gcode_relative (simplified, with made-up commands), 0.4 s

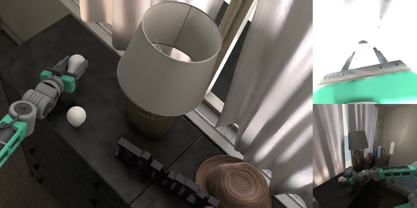R 668 -274 40, 85 -39 -35, 33 92 -22, 58. Camera -161 -346 1271, 48 -15 -87, -2 -99 16

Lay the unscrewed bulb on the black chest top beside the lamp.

G91 G1 X1.1 Y0.2 Z-4.1 A0.0 B0.0 C0.0 S56.1
